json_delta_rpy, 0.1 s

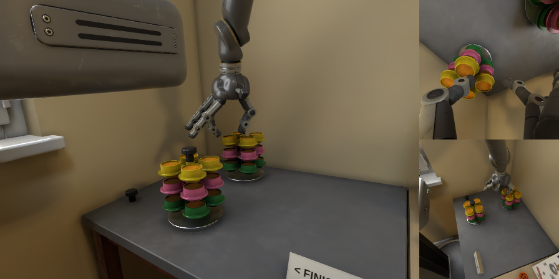R 583 149 183, 16 19 -97, -78 62 0, 56, tips 0 -41 176, 30 124 157, 0 39 178, -30 124 158. Camera -59 -277 324, 76 61 -22, 61 -79 -8

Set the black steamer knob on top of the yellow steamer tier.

{"arm": {"position": {"x": -17.9, "y": 13.9, "z": -0.1}, "rotation": {"roll": -0.3, "pitch": 0.1, "yaw": 3.4}}}
